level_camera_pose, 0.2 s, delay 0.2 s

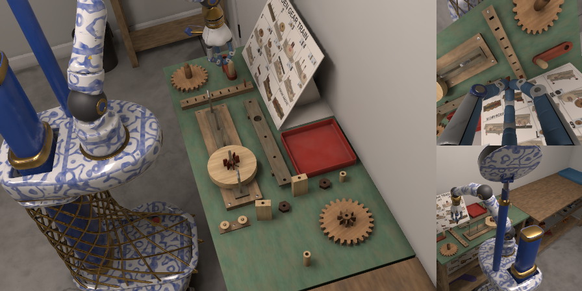R -132 1082 1298, 1 100 1, 68 -1 74, 2, tips 0 -9 147, 7 4 147, -8 6 147. Base. Camera 2092, -10 75 65, 99 13 0
R467770574501600501568499574002t500500500i500500500m500500500 B500500500

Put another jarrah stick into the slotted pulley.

R464770549500600500549500587000t500503499i499499499m503496498
